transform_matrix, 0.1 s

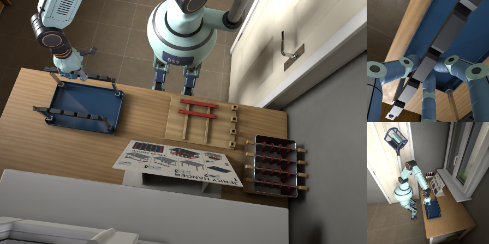R 293 -368 173, 0 1 -100, 100 1 0, 17, tips 0 -19 146, 12 9 145, -12 9 144. Base. Camera 689 14 993, -32 6 -95, -14 99 10
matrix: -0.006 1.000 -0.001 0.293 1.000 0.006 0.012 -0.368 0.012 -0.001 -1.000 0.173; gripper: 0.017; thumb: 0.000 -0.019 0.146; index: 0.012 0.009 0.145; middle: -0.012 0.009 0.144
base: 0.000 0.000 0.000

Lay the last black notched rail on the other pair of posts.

matrix: -0.006 1.000 -0.001 0.293 1.000 0.006 0.012 -0.368 0.012 -0.001 -1.000 0.162; gripper: 0.002; thumb: 0.000 -0.013 0.144; index: 0.010 0.005 0.143; middle: -0.010 0.006 0.142
